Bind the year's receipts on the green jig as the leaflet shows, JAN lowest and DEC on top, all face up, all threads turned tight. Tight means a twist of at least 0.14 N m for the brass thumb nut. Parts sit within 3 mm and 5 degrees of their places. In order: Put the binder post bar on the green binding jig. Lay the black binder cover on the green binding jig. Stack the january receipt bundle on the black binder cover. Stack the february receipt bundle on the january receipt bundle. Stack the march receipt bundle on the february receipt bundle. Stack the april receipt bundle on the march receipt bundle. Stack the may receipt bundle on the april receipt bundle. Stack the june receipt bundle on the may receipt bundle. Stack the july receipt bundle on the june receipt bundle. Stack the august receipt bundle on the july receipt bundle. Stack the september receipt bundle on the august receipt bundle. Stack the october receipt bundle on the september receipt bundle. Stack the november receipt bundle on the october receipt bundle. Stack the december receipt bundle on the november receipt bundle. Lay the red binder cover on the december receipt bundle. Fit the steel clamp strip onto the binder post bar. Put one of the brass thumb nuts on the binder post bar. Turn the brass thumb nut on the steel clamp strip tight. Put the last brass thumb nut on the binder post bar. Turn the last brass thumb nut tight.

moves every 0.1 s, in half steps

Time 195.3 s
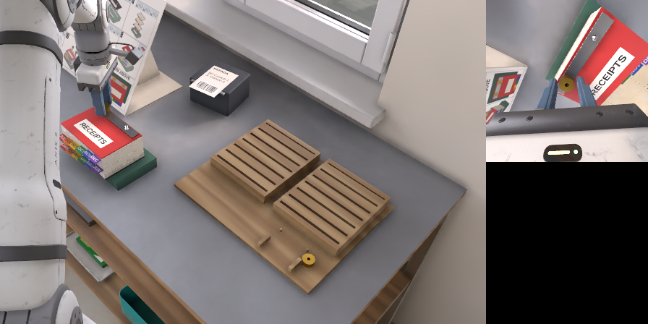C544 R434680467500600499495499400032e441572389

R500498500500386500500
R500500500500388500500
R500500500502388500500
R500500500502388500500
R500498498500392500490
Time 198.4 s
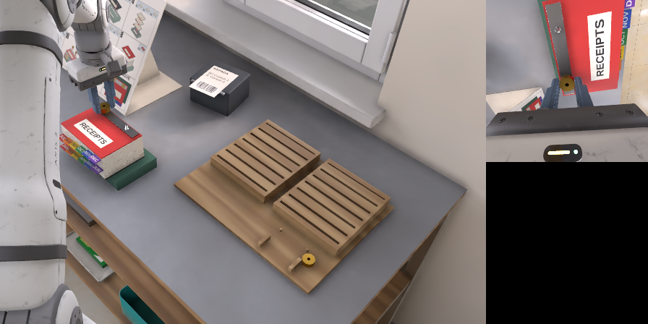C544 R434680467500600499419500441025e441572389

R500498500502606500500
R500498500502608500500
R500498500500608500500
R500498500500608500500
R500498500500608500500
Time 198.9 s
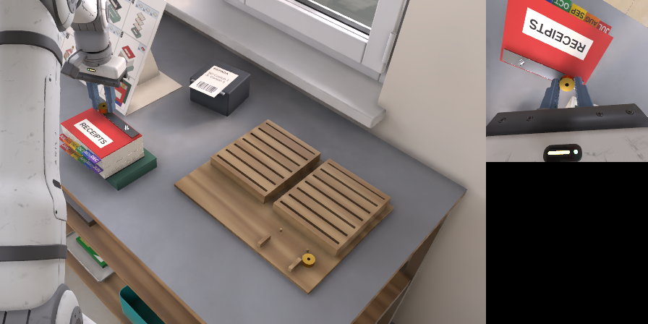C544 R434680467500600499406501535025e441572389

R500498500500606500500
R500498500500606500500
R500498500502608500500
R500498500502608500500
R500498500500606500500
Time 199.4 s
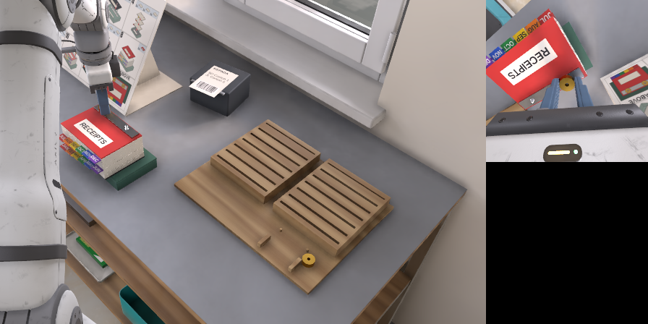C544 R434680467500600499477501597025e440572389

R500498500500606500500
R500498500502608500500
R500498500502608500500
R500498500500608500500
R500498500500608500500
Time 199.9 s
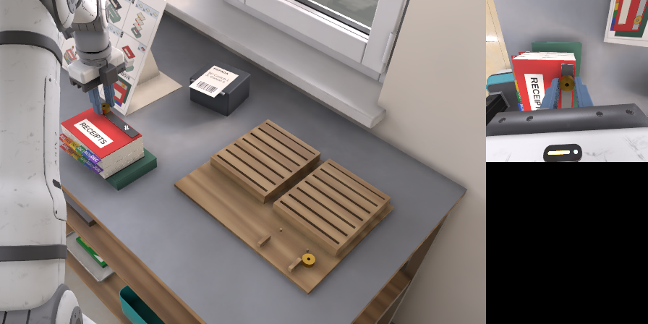C544 R434680467500600499569500573025e440572389

R500498500502600500507
R500498500502566500500
hold
R500500500500476500500
R500500500500434500500
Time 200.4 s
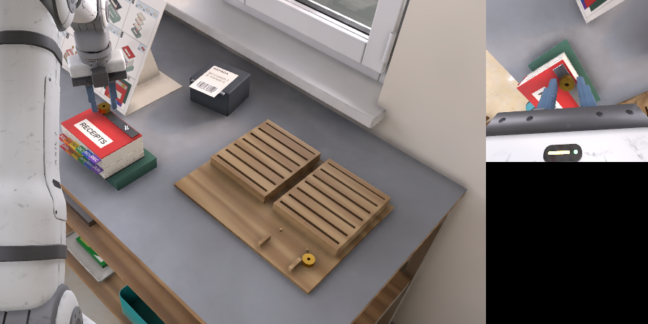C544 R434679468500600500592500539032e441571389

R500500498500406500500
R500500498500394500500
R500500500500388500500
R500500500500388500500
R500500500500388500500
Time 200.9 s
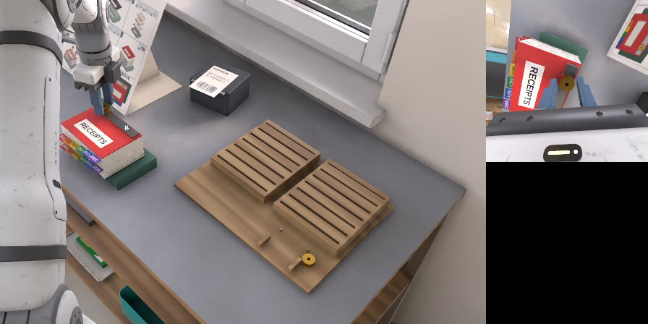C544 R434680468500600500522500598032e441571389

R500498500500388498500
R500498500500386498500
R500500500498386500500
R500500500498388500500
R500500500500388500500
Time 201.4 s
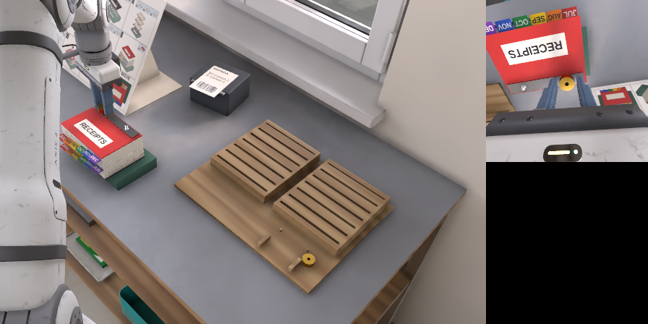C544 R435680468500600499427501569032e441572389

R500498498500388500500
R500498498500388500500
R500500500500388500500
R500500500500386500500
R500500500500386498500
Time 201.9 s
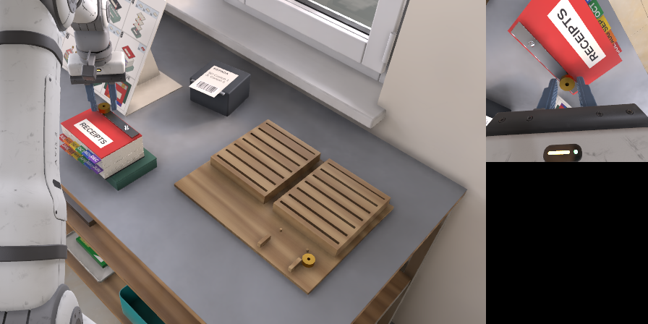C544 R434679467500600499404500472032e441571389

R500500500500388498500
R500500500500388500500
R500498500500388500500
R500498500500388500500
R500500500500386500500
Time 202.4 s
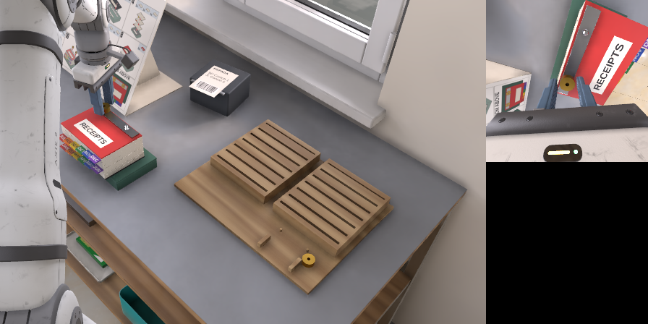C544 R434679468500600500475500403032e441571389

R500500500500386500500
R500500500500388498500
R500498498500388498500
R500500498500388500500
R500500500500388500500
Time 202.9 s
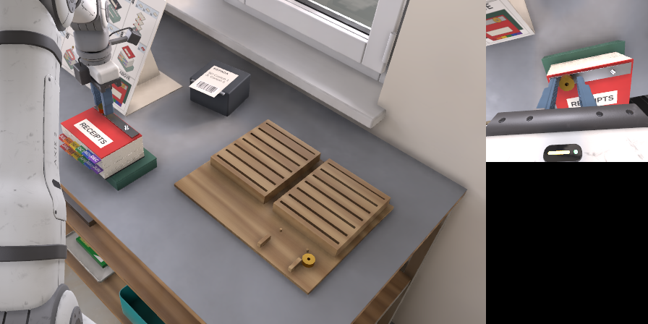C544 R434679467500600499571499429032e441571389

R500500500500392500490
R500498500500416500500
R500498500500446500500
R500500500500474500500
hold
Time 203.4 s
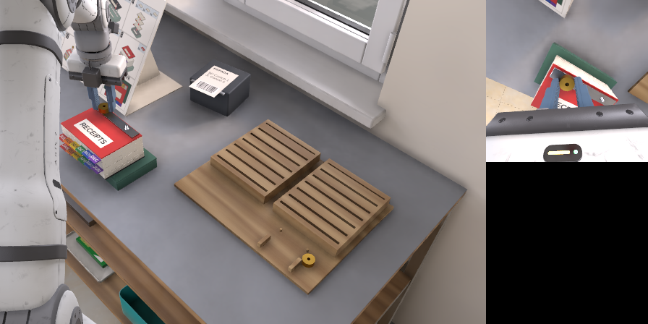C544 R434679467500600500599500487025e441571389

hold
R500500500500500500500
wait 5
R500502500
hold
hold
R500502500500532500500
R500502500500568500500
R500502500500590500500
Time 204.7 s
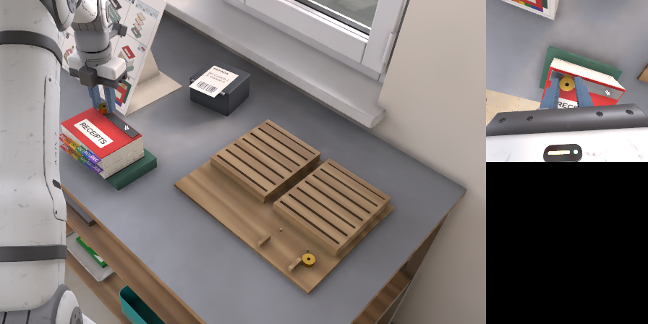C544 R434679467500600499590500457025e441571389

R500502500500602500500
R500502500500608500500
R500502500500608500500
R500502500500608500500
R500502500500608500500
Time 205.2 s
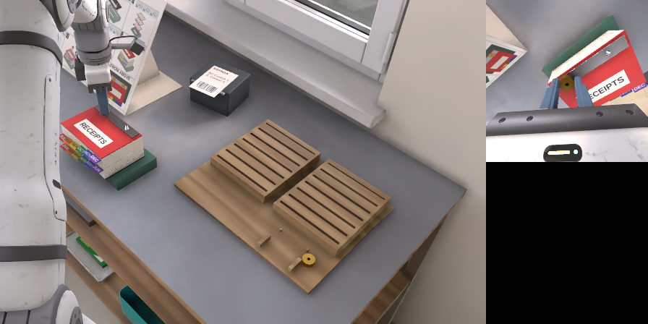C544 R434679467500600499515499401025e441572389

R500502500502608500500
R500502500502608500500
R500502500500608500500
R500502500500608500500
R500502500500608500500
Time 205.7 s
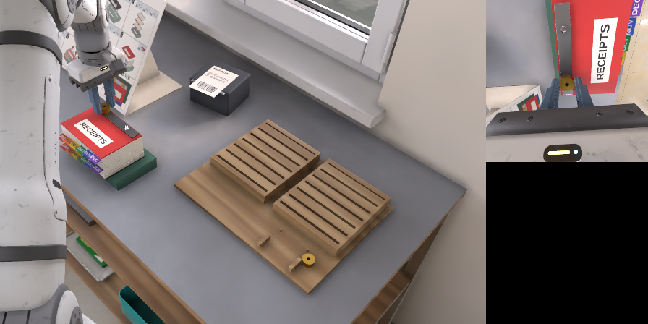C544 R434680467501600499426500433025e441572389

R500502500500606500500
R500502500500606500500
R500502500502608500500
R500502500502608500500
R500502500500608500500
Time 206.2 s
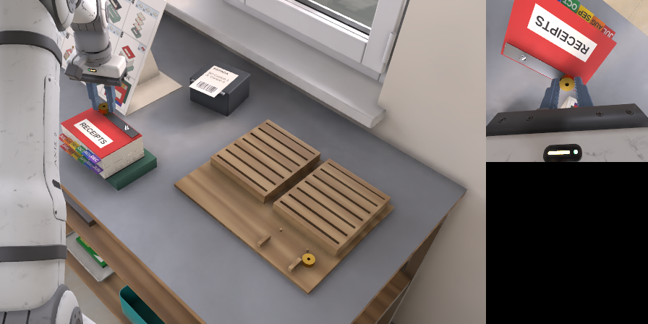C544 R434680467501600499403501525025e440571389

R500502500500606502500
R500502500500606502500
R500502500500608500500
R500502500500608500500
R500502500502606500500
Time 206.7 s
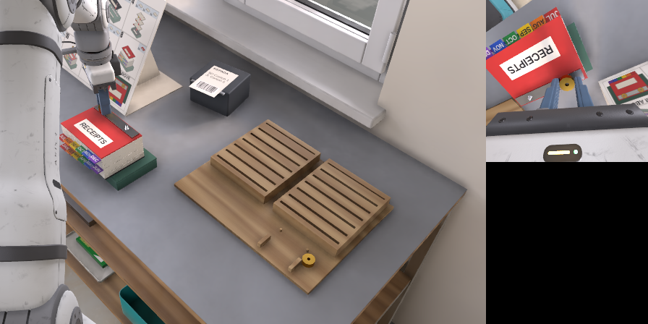C544 R434680467500600499467501595025e441572389

R500502500500606500500
R500502500500608500500
R500502500500608500500
R500502500500608500500
R500502500500608500500
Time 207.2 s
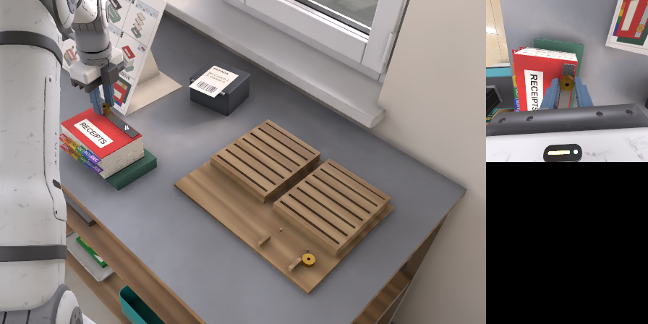C544 R434680467500600499561501579025e441572389

R500502500502606500500
R500502500502600500510
R500502500500568500507
hold
R500502500500476500500
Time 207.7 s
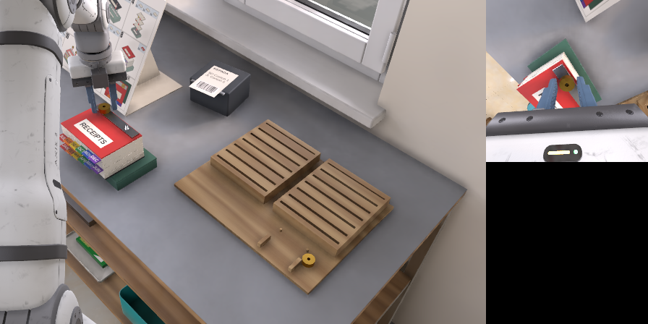C544 R434680468500600499594500533032e441572389

R500500500500434500500
R500498500500406500500
R500498500500392500500
R500498500500388500500
R500500500500388500500
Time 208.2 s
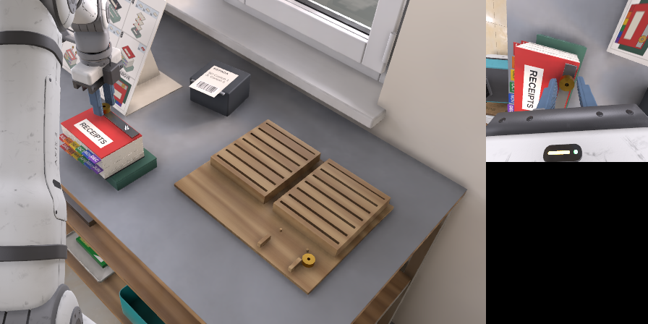C544 R434680467500600499532500595032e441572389

R500500500500388500500
R500500500500388500500
R500498500500386500500
R500498500500386500500
R500500500500388500500
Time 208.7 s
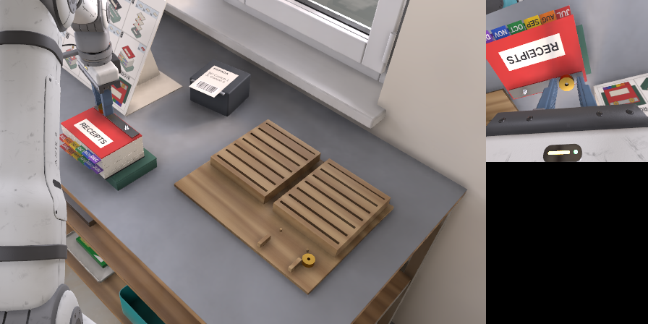C544 R434680468500600500434500575032e441572389

R500500500500388498500
R500500500500388498500
R500500500500388500500
R500500498498388500500
R500500498498386500500
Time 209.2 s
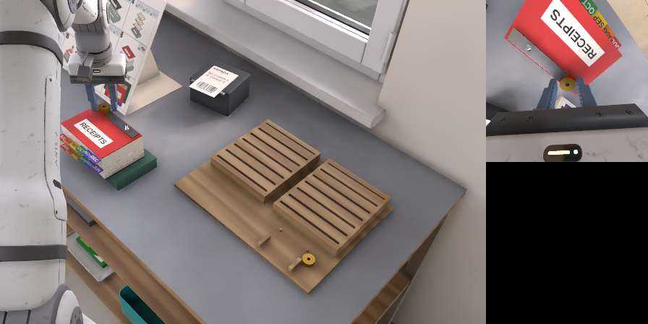C544 R435680467500600499402500482032e441572389

R500498500500386500500
R500498500500388500500
R500500500500388500500
R500500500500388500500
R500500500500388500500
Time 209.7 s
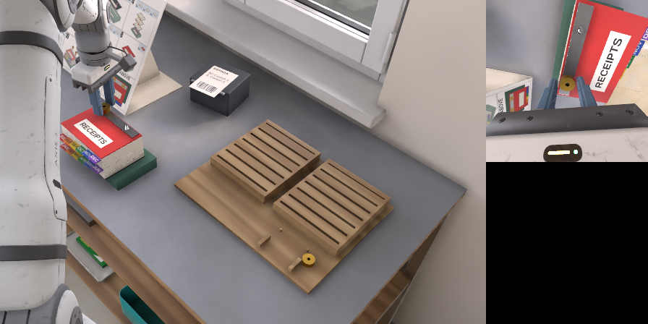C544 R435680468500600499465499406032e441572389

R500498500500388500500
R500500500500386500500
R500500500500386500500
R500500498500388500500
R500498498502388500500
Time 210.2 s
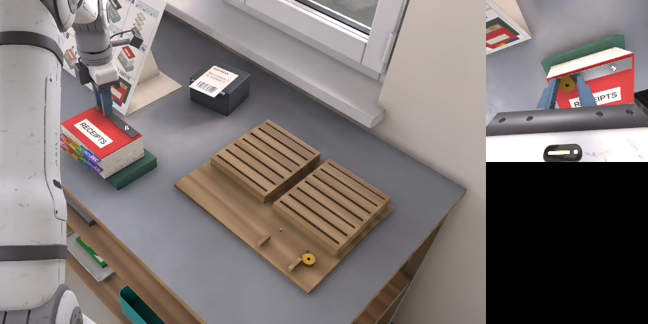C544 R435680467500600499563499423032e441572390

R500498500502388500500
R500500500500392500490
R500500500500416500500
R500500500500446500500
R500498500500474500500
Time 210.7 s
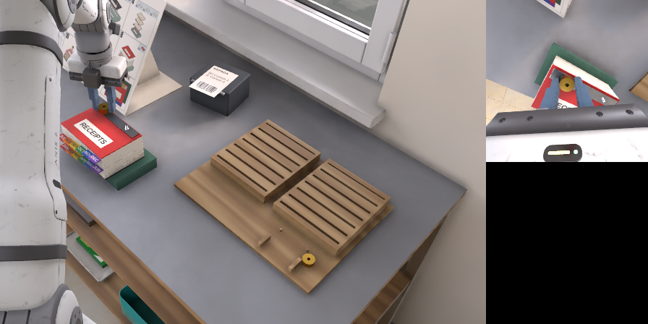C544 R434680468500600499599500486025e441572389

hold
R500498500500500500497
R500498500500500500497
R500498500500500500497
R500498500500500500497
R500498500500500500497
R500498500500500500497
R500498500500500500497
R500498500500500500497
R500498500500500500497
R500498500500500500497
R500498500500500498497
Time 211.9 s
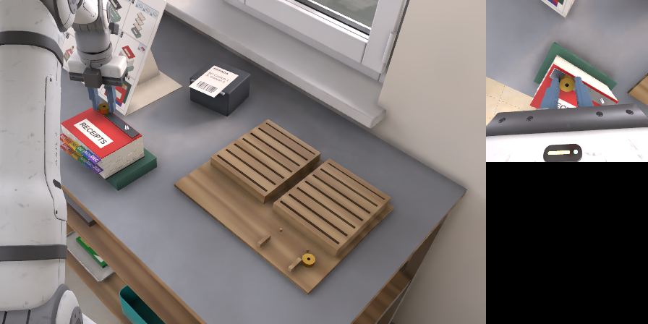C544 R435680468500600499599500488025e441572389

hold
R500496500
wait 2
R500496500502532500500
R500498500502568500500
R500498500500590500500
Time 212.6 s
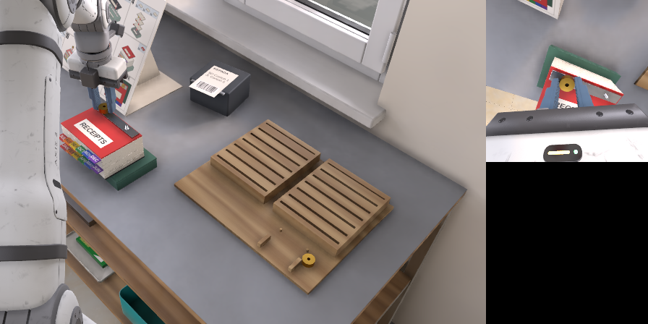C544 R435680468500600500593499465025e441572389

R500498500500600500500
R500498500500606500500
R500498500502608500497
R500498500502608500497
R498498500500606500500
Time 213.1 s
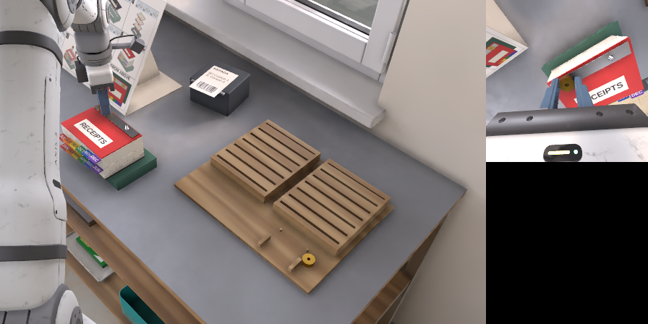C544 R435680467501600500525499403025e441572389

R498498500500606502500
R498498500500608502500
R500498500500608500497
R500498500500608500497
R500498500502608500500
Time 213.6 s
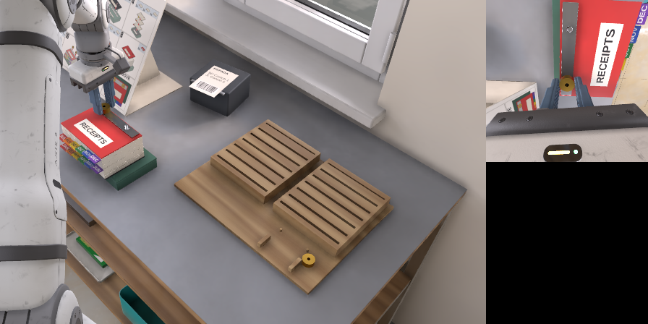C544 R434680467500600499433499426025e441572389

R500498500502606500500
R500498500500606500500
R500498500500608500500
R500498500500608500500
R500498500500606500500
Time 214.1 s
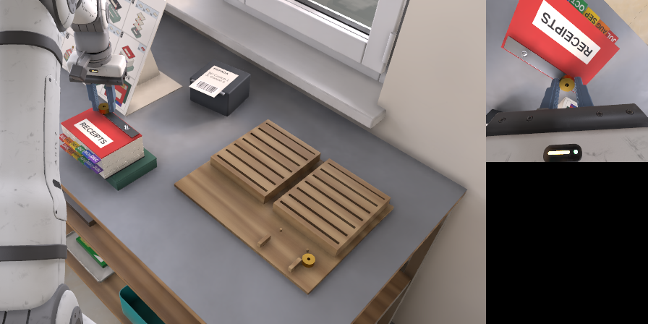C544 R434680467500600499401501515025e441572389

R500498500502606500500
R500498500502608500500
R500498500500608500500
R502498500500608500500
R502498500502608500500
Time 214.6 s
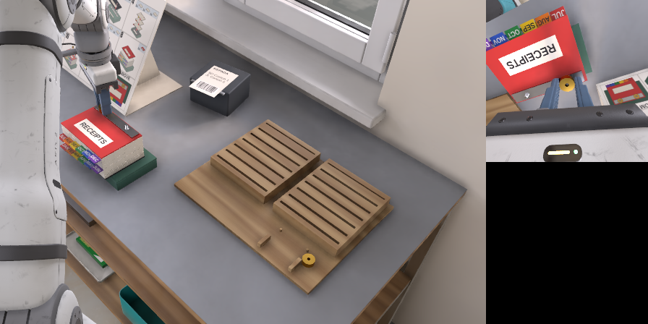C544 R434680468501600499458501591025e440572389

R500498500502606500500
R500498498500606500500
R500498498500608500500
R500498498500608500500
R500498498500606500500
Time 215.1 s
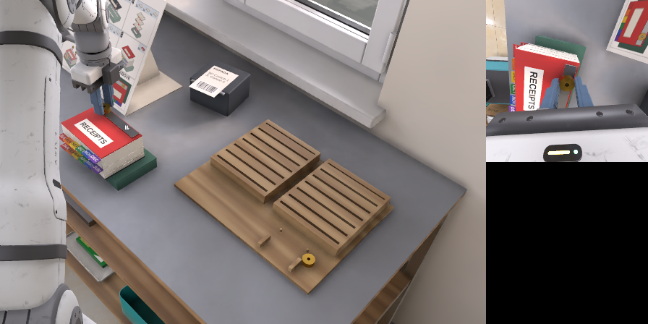C544 R434680468501600499553500585025e440572389

R500498498500606500500
R500498498502600500507
R500498498502568500500
hold
R500500500500476500500
